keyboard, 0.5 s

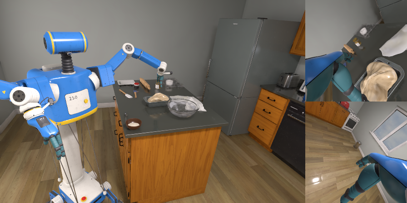R -361 481 556, 0 100 0, 81 0 -59, 96, tips 15 -12 123, 21 106 124, 4 106 125. L 103 560 1607, 0 100 0, 15 0 -99, 96, tips 14 27 115, 21 -121 114, 4 -122 116. Base. Camera 780, 2 42 91, 100 -6 0

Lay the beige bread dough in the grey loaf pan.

L> a1 f35 w5 e19 thumb 1 0 -1
